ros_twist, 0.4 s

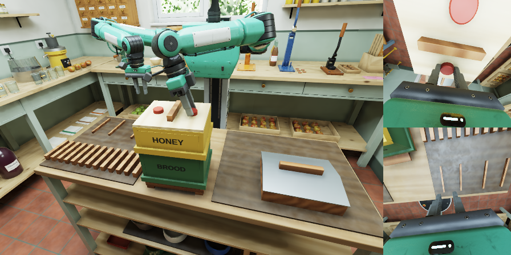R 500 -267 262, 0 0 -100, 7 -100 0, 28. L 729 49 308, -2 31 -95, -100 -7 0, 34. Camera 1273 218 587, -81 -25 -52, -28 96 -4

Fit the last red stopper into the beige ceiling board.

right_twist: {linear: {x: 0.000, y: 0.000, z: 0.000}, angular: {x: 0.00, y: 0.00, z: 0.00}}
right_gripper: {position: 0.028}
left_twist: {linear: {x: 0.001, y: -0.001, z: 0.000}, angular: {x: 0.00, y: 0.00, z: 0.00}}
left_gripper: {position: 0.048}
